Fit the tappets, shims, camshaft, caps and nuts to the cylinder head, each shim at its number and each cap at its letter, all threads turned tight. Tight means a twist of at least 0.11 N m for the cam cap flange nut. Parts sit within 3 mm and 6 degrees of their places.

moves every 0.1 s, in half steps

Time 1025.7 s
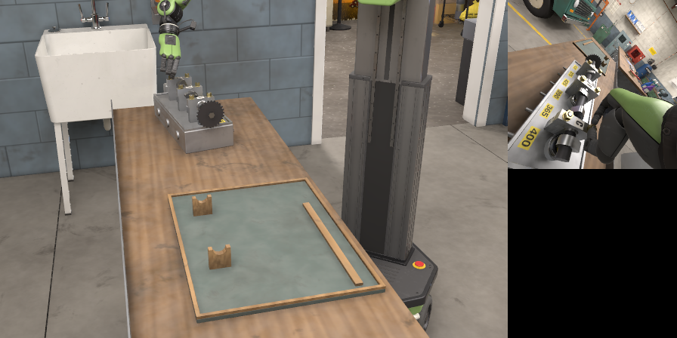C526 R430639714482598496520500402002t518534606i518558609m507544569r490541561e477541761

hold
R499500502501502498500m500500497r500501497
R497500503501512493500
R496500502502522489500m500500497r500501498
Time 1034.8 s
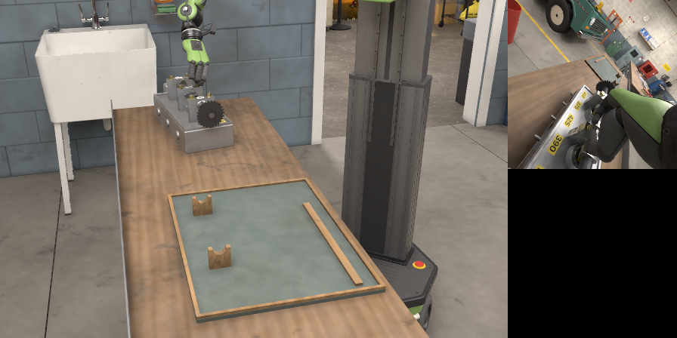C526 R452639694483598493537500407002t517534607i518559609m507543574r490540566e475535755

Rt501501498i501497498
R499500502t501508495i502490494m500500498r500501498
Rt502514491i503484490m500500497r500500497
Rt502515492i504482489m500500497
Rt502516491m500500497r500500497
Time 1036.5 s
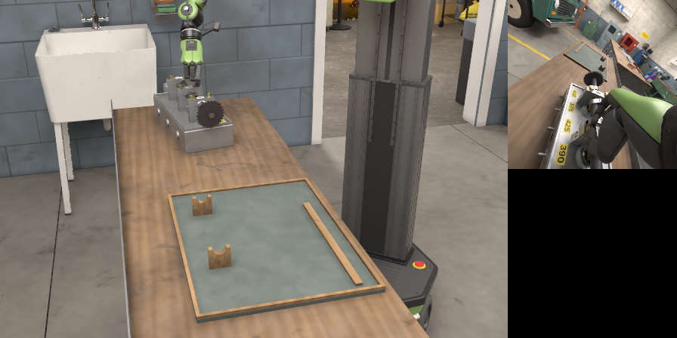C526 R453639694498600500506500400002t518535606i519558609m507544563r490542556e475534755

R495502503500512494500
R495502503501512496500
R495502503501510496500
R495502503500510494500
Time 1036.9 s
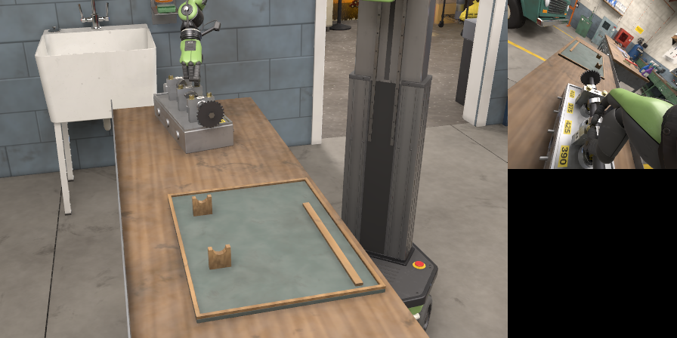C526 R453639694502600500498500400002t518535606i519558609m507544563r490542556e475534755

R493504505500512494500
R493504505500512494500
R493502505500512494500
R493504505500510494500
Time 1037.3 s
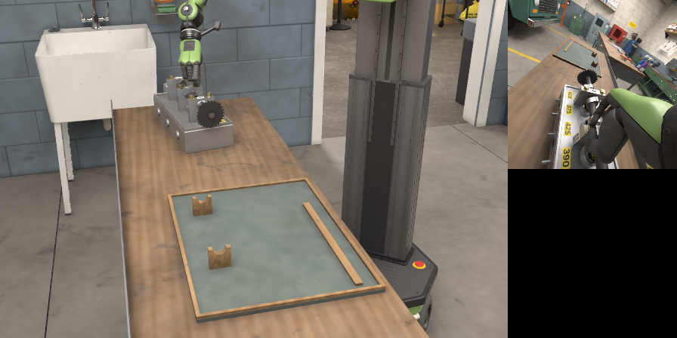C526 R453639694507600499491500400002t517535606i519558609m507544563r490542556e475535756

R493504505500512494500
R493504505501512496500
R493504505500512494500
R493504505500512494500
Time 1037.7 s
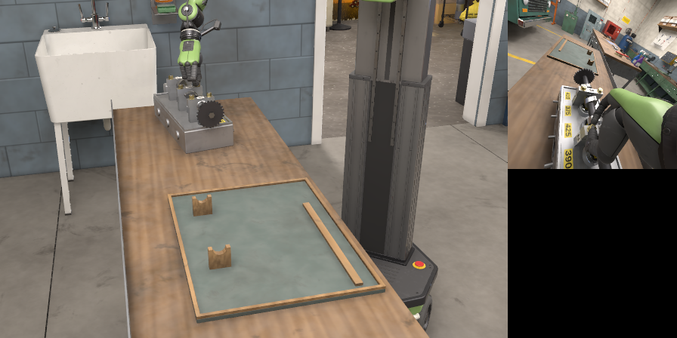C526 R453639694510599498484500401002t517535606i519559609m507544563r490542556e475535756

R493504505500512494500
R493504505500510494500
R493504505498510496500
R492504506498512496500
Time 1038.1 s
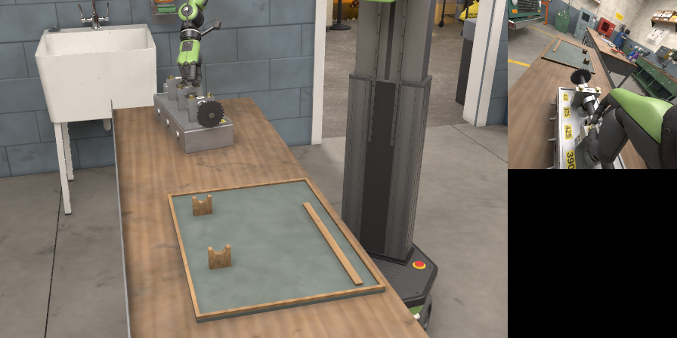C526 R453639694513599497477500403002t516534606i519558609m507544563r490542556e475536757

R492504506500512494500
R492504506500512494500
R492504506498512493500
R492504506497512495500
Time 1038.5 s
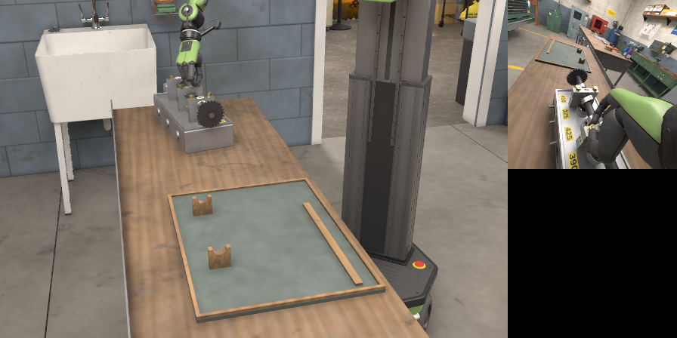C526 R453639694518598494470500404002t516534606i519559609m507544563r490542556e476536758

R492504506498512496500
R492504506500512494500
R492504506500512494500
R492504506498512493500
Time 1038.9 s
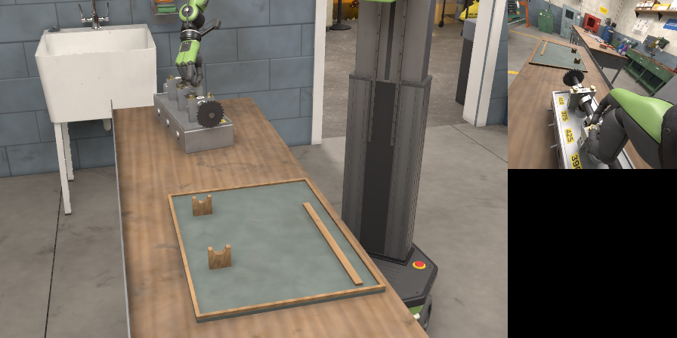C526 R453639694521597492464500407002t515534606i519559609m507544563r490542556e476537759

R491504508497512495500t506517491i503482487m500501500r500501500
R491506508497512495500
R491506508498512496500
R492506506498510496500
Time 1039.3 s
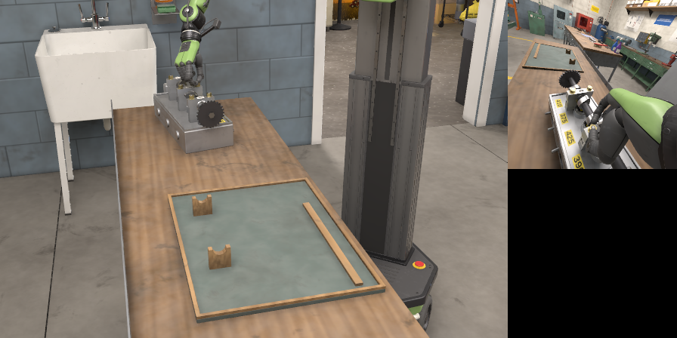C526 R453639694524596489458500409003t515534606i519559609m507545563r490543556e477538761

R492504506500506497500
hold
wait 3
Rt507518490
hold
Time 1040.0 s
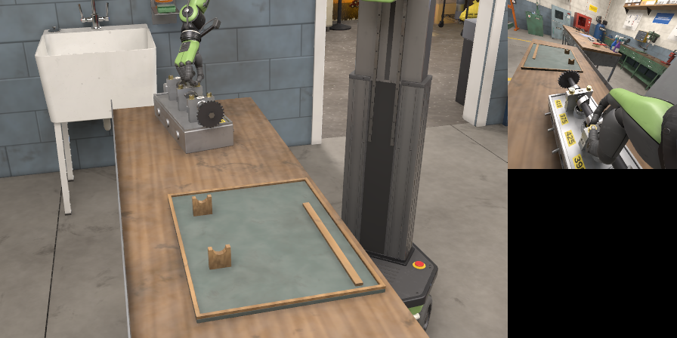C526 R453639694525596488457500410003t515534606i519559609m507545563r490543556e477539761

hold
R495504506
R495504506498502499500t504509496i501490494
Rt500500501i500499500
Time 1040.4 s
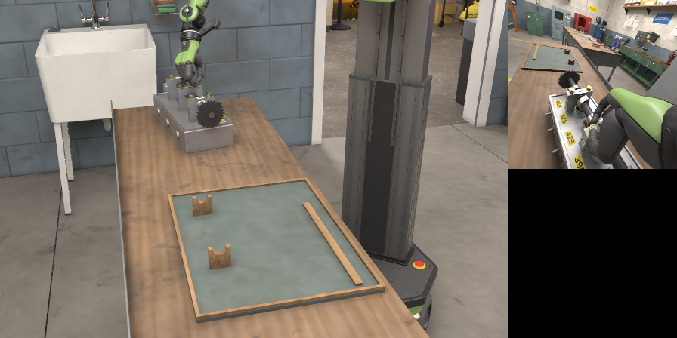C526 R453639694525596488457500410003t515534606i519559609m507545563r490543556e477539761

Rt500498500i500501500
R496504505t500496501i500503500
Rt500495501i500504500
Rt500496500i499506499m500499503r500499502
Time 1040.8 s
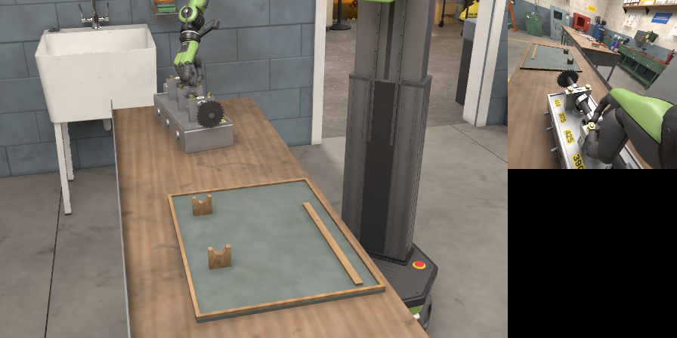C526 R452640695525596488456500410009t515530607i519562609m507545563r490543556e477539761

Rt501498499i499505499m500499506r500499505
Ri499503499m500498507r500499505
Rt502500500i499500500m500499507r500499505
R500500500m499500505r500499505
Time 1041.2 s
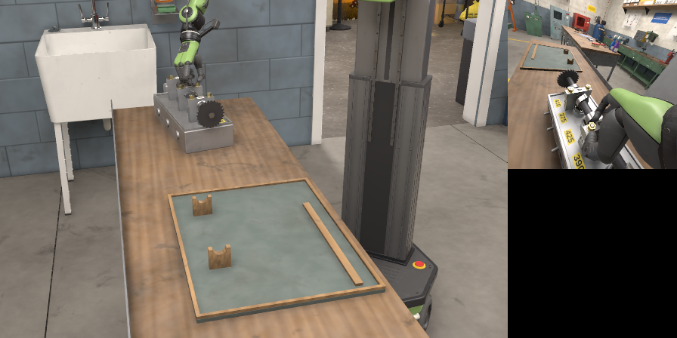C526 R453640695525596488456500410011t517529606i518566608m507543571r490541562e477539761

Rr500499505
Rm500500502
hold
Rm500500501
hold
R500494500
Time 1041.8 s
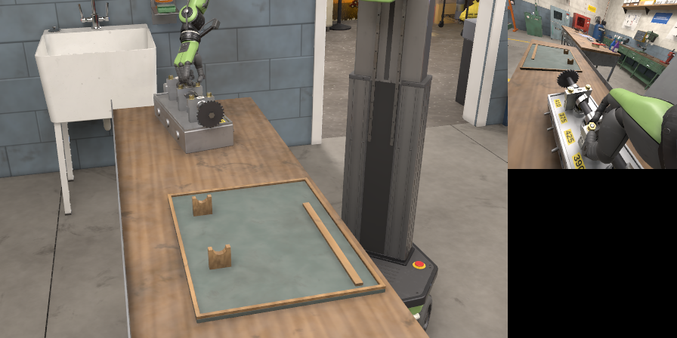C526 R453640695525596488456500410011t517529607i518565608m506543574r490541566e477539761

R500482500e498480499
R500468500e498466499
R503462500e500460500
R503468500e500468500
